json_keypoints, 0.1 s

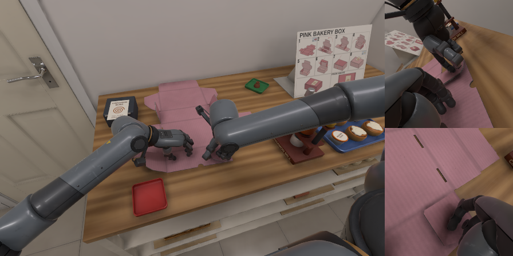R 444 -196 882, -11 45 -89, 24 -86 -46, 26, tips 17 16 107, 27 74 108, 6 43 75, -13 40 67. L 487 -87 885, 2 -20 -98, -6 98 -20, 36, tips 16 -21 124, 26 -73 125, 6 -73 124, -15 -74 121. Base. Head -17 47. Camera 124 -22 1421, 65 -19 -73, -29 -96 0
{"right": {"points": [457.2, -249.5, 988.4, 438.8, -176.3, 892.2, 449.7, -215.6, 871.2], "thumb": [16.8, 16.5, 107.3], "index": [26.5, 74.3, 107.9], "middle": [5.6, 43.4, 75.2], "ring": [-13.1, 40.4, 66.9]}, "left": {"points": [485.0, -62.2, 1002.8, 485.7, -59.2, 879.6, 489.2, -114.0, 891.1], "thumb": [16.1, -20.6, 123.8], "index": [25.9, -73.1, 124.7], "middle": [5.6, -73.4, 124.5], "ring": [-15.0, -73.8, 121.1]}, "base": [0.0, 0.0, 0.000], "head": [-0.290, 0.824]}

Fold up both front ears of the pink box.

{"right": {"points": [458.6, -248.9, 983.2, 438.2, -173.9, 888.8, 449.3, -213.4, 866.6], "thumb": [16.7, 16.3, 107.2], "index": [26.5, 77.3, 109.9], "middle": [5.6, 43.3, 75.2], "ring": [-13.1, 40.4, 67.0]}, "left": {"points": [488.1, -47.9, 1017.1, 487.8, -47.1, 893.7, 492.1, -103.4, 906.9], "thumb": [17.7, -19.0, 124.4], "index": [25.9, -73.5, 124.8], "middle": [5.6, -73.6, 124.7], "ring": [-15.3, -73.7, 121.1]}, "head": [-0.289, 0.824]}
